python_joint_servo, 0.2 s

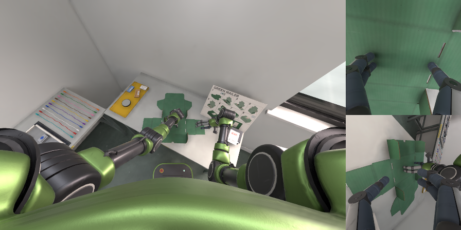R joints 19 -2 96 10 -97 -106, 434 -214 158, 2 77 -64, 2 64 77, 60, tips 0 -39 145, 12 38 146, -12 38 146. L joints -32 27 36 -34 -86 -48, 502 29 17, 2 0 -100, 1 100 0, 112, tips 0 63 146, 12 -67 145, -12 -66 146. Torso joints 805. Base. Head 0 62. Camera 96 -3 992, 47 0 -88, 0 -100 0
right.servo_j([0.323, -0.035, 1.672, 0.169, -1.686, -1.849])
right.gripper.move(0.060)
right.move_thumb(0.000, -0.039, 0.145)
right.move_index(0.012, 0.038, 0.146)
right.move_middle(-0.012, 0.038, 0.146)
left.servo_j([-0.562, 0.472, 0.623, -0.592, -1.508, -0.841])
left.gripper.move(0.112)
left.move_thumb(0.000, 0.063, 0.146)
left.move_index(0.012, -0.067, 0.145)
left.move_middle(-0.012, -0.066, 0.146)
torso.move(0.805)
base.move(0.000, 0.000, 0.000)
head.move(-0.004, 1.083)

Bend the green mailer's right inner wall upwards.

right.servo_j([0.321, -0.034, 1.674, 0.168, -1.688, -1.847])
left.servo_j([-0.547, 0.424, 0.665, -0.568, -1.519, -0.836])
left.gripper.move(0.099)
left.move_thumb(0.000, 0.064, 0.146)
left.move_index(0.012, -0.062, 0.147)
left.move_middle(-0.012, -0.062, 0.147)
torso.move(0.804)
